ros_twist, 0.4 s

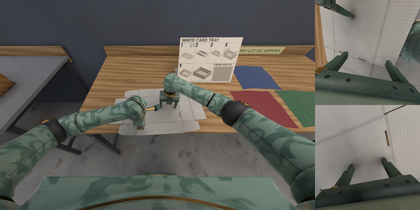R 528 -68 15, 1 0 -100, -5 -100 0, 80. L 420 84 66, 36 1 -93, -93 -1 -36, 110. Base. Head 0 54. Camera 136 0 571, 58 0 -81, 0 -100 0

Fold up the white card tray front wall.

right_twist: {linear: {x: -0.017, y: 0.001, z: -0.001}, angular: {x: 0.00, y: 0.01, z: -0.05}}
right_gripper: {position: 0.080}
left_twist: {linear: {x: -0.119, y: 0.023, z: 0.016}, angular: {x: 0.01, y: -0.47, z: -0.03}}
left_gripper: {position: 0.110}
cmd_vel: {linear: {x: 0.000, y: 0.000}, angular: {z: 0.000}}
head: {pan: 0.00, tilt: 0.00}
